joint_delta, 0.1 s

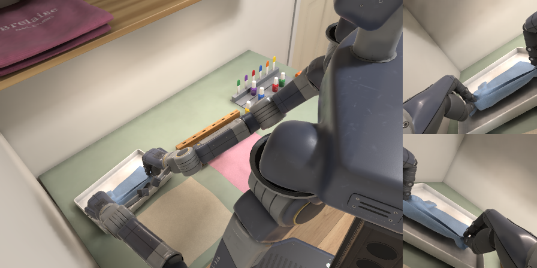R joints -8 40 -66 58 -22 -63 91, 591 63 47, 35 3 -94, 92 -17 34, 0, tips 14 38 124, 21 49 125, 3 46 125, -12 47 122, -28 49 109. L joints 58 40 -81 68 48 -22 -3, 624 247 47, 32 -15 -94, -93 16 -34, 0, tips 13 -41 122, 22 -48 125, 5 -52 126, -12 -47 122, -28 -49 109. Torso joints 617. Base. Camera 25 518 895, 41 -58 -70, -86 -51 -8

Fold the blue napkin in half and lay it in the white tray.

R494491498489490504514500t505534482i497478490m503492495l500500500 L509494487491513516483500t505472486i496519490m500512493r500499500l500500500 B500500500
